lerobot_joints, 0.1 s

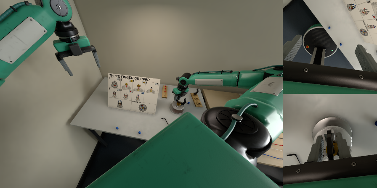R joints 76 97 -104 110 81 -63 -147, 372 -584 96, 1 0 -100, -29 -96 0, 26. L joints 96 5 -66 79 91 -115 75, 579 -51 469, 0 0 -100, 0 -100 0, 110. Torso joints 715. Base. Camera 121 -48 705, 56 -38 -73, -57 -82 0
{"right_j1.pos": 75.9, "right_j2.pos": 96.5, "right_j3.pos": -104.0, "right_j4.pos": 110.1, "right_j5.pos": 80.7, "right_j6.pos": -62.6, "right_j7.pos": -147.2, "right_grip.pos": 24, "left_j1.pos": 95.7, "left_j2.pos": 5.5, "left_j3.pos": -66.0, "left_j4.pos": 78.8, "left_j5.pos": 91.0, "left_j6.pos": -115.2, "left_j7.pos": 74.7, "left_grip.pos": 100, "t1.pos": 714.5, "forward.pos": 0.0, "left.pos": 0.0, "turn_left.pos": 0.0}

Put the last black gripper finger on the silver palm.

{"right_j1.pos": 76.4, "right_j2.pos": 97.6, "right_j3.pos": -102.6, "right_j4.pos": 111.0, "right_j5.pos": 81.3, "right_j6.pos": -64.4, "right_j7.pos": -147.7, "right_grip.pos": 24, "left_j1.pos": 95.7, "left_j2.pos": 5.5, "left_j3.pos": -66.0, "left_j4.pos": 78.9, "left_j5.pos": 91.0, "left_j6.pos": -115.2, "left_j7.pos": 74.8, "left_grip.pos": 100, "t1.pos": 714.6, "forward.pos": 0.0, "left.pos": 0.0, "turn_left.pos": 0.0}
